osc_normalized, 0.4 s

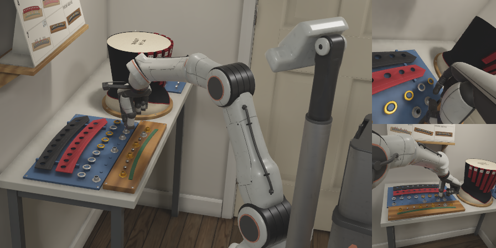R 699 -354 25, 0 0 -100, 67 -74 0, 6, tips 25 47 154, 25 87 157, 9 61 104, -14 57 93, -30 56 83. Base. Camera -259 1199 955, 38 -81 -45, -89 -45 6

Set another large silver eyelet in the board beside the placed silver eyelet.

[0.001, 0.005, -0.093, 0.000, 0.000, 0.000, 0.95, 0.000, 0.013, 0.000, 0.000, -0.016, -0.005, 0.000, 0.000, 0.000, 0.000, 0.000, 0.000, -0.003, -0.006, 0.012, 0.000, 0.000, 0.000]
